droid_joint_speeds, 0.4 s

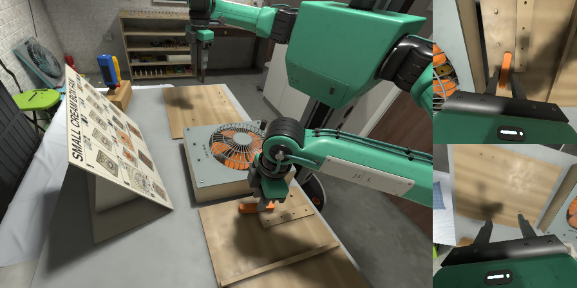R joints 92 69 -77 124 -81 101 -128, 453 -327 1016, 0 0 -100, -8 100 0, 58. L joints 77 42 -84 100 80 -90 27, 591 198 856, 0 0 -100, 51 86 0, 28. Torso joints 580. Base. Camera 882 344 1302, -48 -57 -66, -81 59 8

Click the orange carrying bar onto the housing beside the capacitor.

[-0.05, 0.01, -0.01, 0.01, -0.05, -0.04, 0.00, 0.47, -0.06, -0.01, -0.03, -0.02, -0.06, 0.06, -0.01, 0.74, 0.024, 0.000, 0.000, 0.000]
